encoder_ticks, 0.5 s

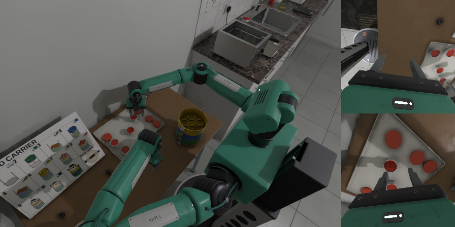R joints 92 4 -100 64 -84 82 -77, 675 50 80, -1 0 -100, -69 -73 0, 58. L joints 130 63 -124 141 -77 79 -21, 365 260 178, 0 0 -100, 100 -5 0, 71. Torso joints 575. Base. Camera 93 538 1034, 36 -52 -78, -76 -65 8
3091,2093,908,2779,1094,2976,1175,58,3532,2763,642,3654,1175,2944,1807,71,575,0,0,2048

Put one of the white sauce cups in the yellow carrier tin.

3069,2045,906,2679,1090,2967,1170,58,3532,2763,642,3654,1176,2944,1807,71,575,0,0,2048
